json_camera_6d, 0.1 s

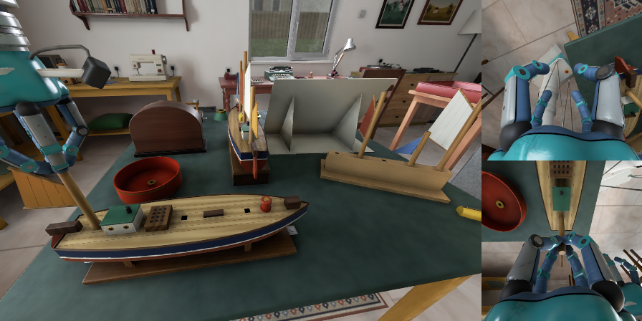R -242 2 235, -1 86 51, -60 41 -69, 4, tips 0 -9 122, 9 0 122, 0 9 123, -8 0 123. L -352 141 136, 0 85 53, -54 -45 71, 53, tips 0 33 123, 33 0 123, 0 -34 123, -33 0 123. Base. Head -28 32. Camera 338, 0 -85 -53
{"right": {"position": [-0.242, 0.002, 0.235], "rotation": [0.803, 0.317, -0.505, -0.596, 0.406, -0.692], "gripper": 0.004, "thumb": [0.000, -0.009, 0.122], "index": [0.009, 0.000, 0.122], "middle": [0.000, 0.009, 0.123], "ring": [-0.008, 0.000, 0.123]}, "left": {"position": [-0.352, 0.141, 0.136], "rotation": [-0.842, 0.287, -0.456, -0.539, -0.450, 0.712], "gripper": 0.053, "thumb": [0.000, 0.033, 0.123], "index": [0.033, 0.000, 0.123], "middle": [0.000, -0.034, 0.123], "ring": [-0.033, 0.000, 0.123]}, "base": [0.000, 0.000, 0.000], "head": [-0.487, 0.558]}

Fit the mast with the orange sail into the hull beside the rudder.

{"right": {"position": [-0.243, 0.009, 0.239], "rotation": [0.802, 0.316, -0.507, -0.597, 0.406, -0.692], "gripper": 0.000, "thumb": [0.000, 0.019, 0.098], "index": [-0.030, 0.000, 0.080], "middle": [0.000, -0.031, 0.080], "ring": [0.030, 0.000, 0.080]}, "left": {"position": [-0.352, 0.141, 0.136], "rotation": [-0.842, 0.287, -0.456, -0.539, -0.450, 0.712], "gripper": 0.053, "thumb": [0.000, 0.033, 0.123], "index": [0.033, 0.000, 0.123], "middle": [0.000, -0.034, 0.124], "ring": [-0.033, 0.000, 0.123]}, "base": [0.000, 0.000, 0.000], "head": [-0.487, 0.559]}
